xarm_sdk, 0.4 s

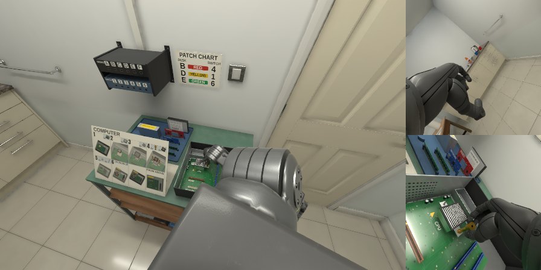R 306 -494 84, -1 0 -100, 67 -75 0, 16, tips 11 23 105, 20 52 106, 5 51 105, -9 35 47, -18 35 43. L 531 301 377, 41 8 -91, -90 15 -40, 28, tips 13 -11 91, 13 -67 92, 5 -36 62, -8 -34 55, -18 -33 50. Base. Head -60 46. Camera 92 -69 773, 35 -61 -72, -87 -50 0
right.set_servo_cartesian([306.1, -494.1, 84.3, -179.8, 0.5, 41.8])
right.set_gripper_position(171)
right.move_thumb(11.0, 22.7, 104.7)
right.move_index(20.3, 52.1, 106.0)
right.move_middle(5.2, 50.9, 104.5)
right.move_ring(-8.6, 34.7, 47.2)
right.move_little(-18.3, 34.9, 43.0)
left.set_servo_cartesian([531.0, 301.3, 377.1, -156.2, 7.7, -96.0])
left.set_gripper_position(295)
left.move_thumb(13.3, -11.1, 91.0)
left.move_index(12.9, -67.2, 91.8)
left.move_middle(5.4, -36.2, 62.4)
left.move_ring(-8.3, -34.1, 55.2)
left.move_little(-18.0, -32.5, 50.3)
base.move(0.0, 0.0, 0.0)
head.move(-60.2, 45.8)

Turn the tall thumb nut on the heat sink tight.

right.set_servo_cartesian([304.9, -493.8, 83.9, -179.6, -0.3, 89.3])
right.set_gripper_position(222)
right.move_thumb(12.3, 22.0, 104.4)
right.move_index(20.3, 56.7, 106.0)
right.move_middle(5.2, 54.9, 105.0)
right.move_ring(-8.6, 34.2, 50.2)
right.move_little(-18.2, 33.9, 46.0)
left.set_servo_cartesian([529.8, 299.6, 378.1, -156.3, 7.8, -96.0])
left.set_gripper_position(301)
left.move_thumb(12.5, -10.5, 91.1)
left.move_index(12.7, -67.3, 91.8)
left.move_middle(5.4, -36.2, 62.5)
left.move_little(-17.8, -32.5, 50.4)
base.move(-0.1, 0.0, 0.0)
head.move(-60.1, 45.8)
